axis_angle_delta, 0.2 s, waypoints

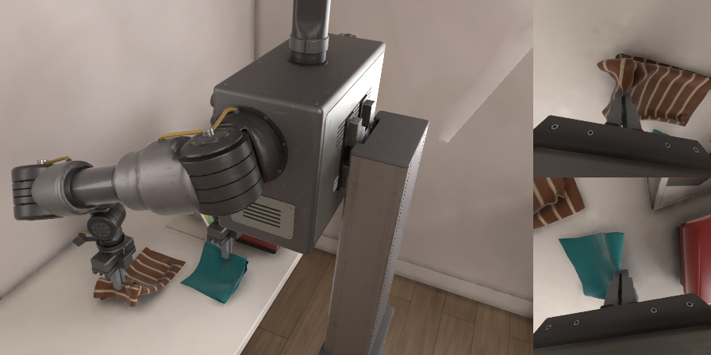R 298 -125 67, 0 0 -100, -7 -100 0, 3. L 487 103 66, 1 0 -100, 4 -100 0, 4. Base. Camera -228 745 977, 36 -76 -54, -90 -44 2

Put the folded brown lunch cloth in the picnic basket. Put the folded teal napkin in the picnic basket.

right position: 0.0 0.4 2.5; rotation: -0.85 0.52 0.02 0.3; gripper: 0.0
left position: -0.1 -0.4 2.5; rotation: -0.03 0.99 0.12 0.3; gripper: 0.6
base: 0.0 0.0 0.0
